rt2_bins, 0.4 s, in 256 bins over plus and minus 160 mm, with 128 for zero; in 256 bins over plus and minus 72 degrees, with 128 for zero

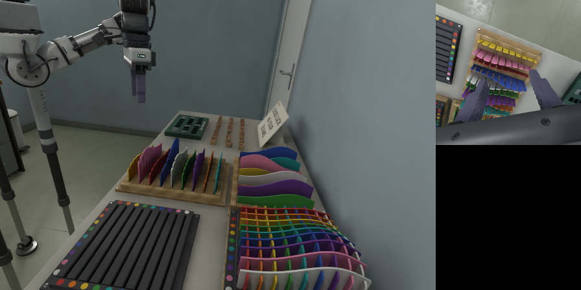R 627 -84 223, -1 0 -100, -55 84 1, 61. Base. Camera 885 -706 397, -4 90 -43, 99 9 10

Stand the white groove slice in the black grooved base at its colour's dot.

0 184 126 71 129 128 193 226 128 128 128
